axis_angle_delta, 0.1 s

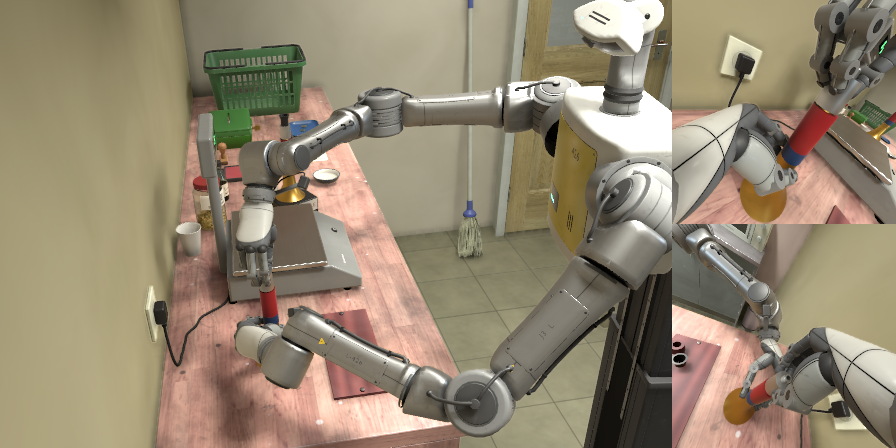R 721 28 220, -1 -3 -100, 17 99 -3, 21, tips 15 31 134, 26 68 135, 7 69 135, -11 43 67. L 724 27 88, -21 -87 -46, -97 23 0, 23, tips 15 -26 133, 25 -64 135, 7 -66 135, -11 -65 132. Base. Camera 526 1115 941, 4 -87 -49, -100 -2 -4

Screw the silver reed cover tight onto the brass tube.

right position: 0.0 0.0 0.0; rotation: 0.00 0.01 -1.00 8.5; gripper: 0.6; thumb: 0.1 1.9 -0.7; index: -0.2 -0.9 -0.3; middle: -0.1 -1.1 -0.5; ring: 0.0 0.0 -0.3
left position: 0.1 0.0 0.0; rotation: -0.58 0.47 0.66 0.4; gripper: 0.9; thumb: -0.9 -3.0 -1.0; index: -0.2 1.4 -0.6; middle: 0.0 1.1 -0.5; ring: 0.0 0.3 -0.1
base: 0.0 0.0 0.0
